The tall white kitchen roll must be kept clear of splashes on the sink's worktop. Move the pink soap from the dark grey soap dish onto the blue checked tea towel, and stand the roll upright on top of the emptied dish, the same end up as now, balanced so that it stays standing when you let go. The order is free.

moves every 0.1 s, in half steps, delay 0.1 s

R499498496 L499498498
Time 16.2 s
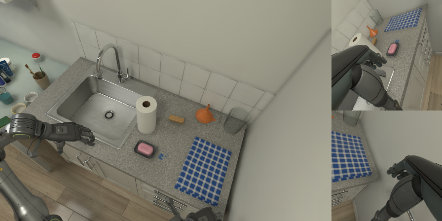C555 R545717271500600500594500533114t518487647i525624648m505625649r485625645l467623622e492725212 L418717346500600500406500467114t518513647i525376648m505376649r485375645l467377622e327716333

R499496498 L499496498
R497492497e498492501 L499492498e503494503
R497484497e500486502 L499484496e503486503
R497476495e501480502 L499474496e503478505
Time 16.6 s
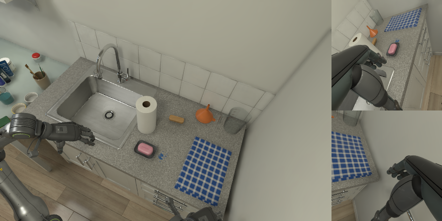C555 R545716271500600500594500533114t518487647i525624648m505625649r485625645l467623622e492724212 L418716346500600500406500467114t518513647i525376648m505376649r485375645l467377622e327715333

R499468496e500470502 L499466496e503470505
R499460496e498460501 L499458498e503462505
R499452498e498452501 L499452498e503456505
R497444497e494442501 L499444498e504446501
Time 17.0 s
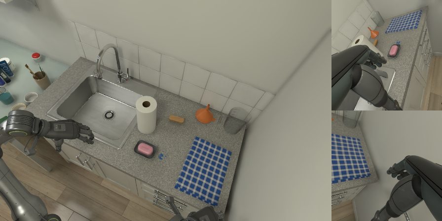C555 R545711271500600500594500533114t518487647i525624648m505625649r485625645l467623622e492720212 L418711345500600500406500467114t518513647i525376648m505376649r485375645l467377622e327711333

R497436497e487430501 L499436498e503438495
R497432495e482424500 L499430498e504434491
R499434496e484426498 L497432495e504436493
R499440496e494438501 L497438495e502442499
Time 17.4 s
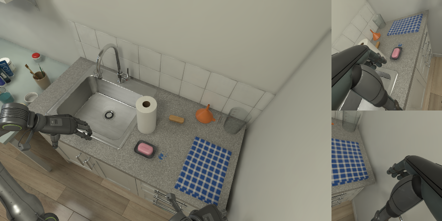C555 R545701271500600500594500533114t518487647i525624648m505625649r485625645l467623622e491709212 L418701346500600500406500467114t518513647i525376648m505376649r485375645l467377622e328701332

R499440498e496440501 L499442496e501444502
R499442498e500444502 L499442498e503446505
R497442497e500444502 L499442498e503444505
R497442495e500444502 L499440498e503446505
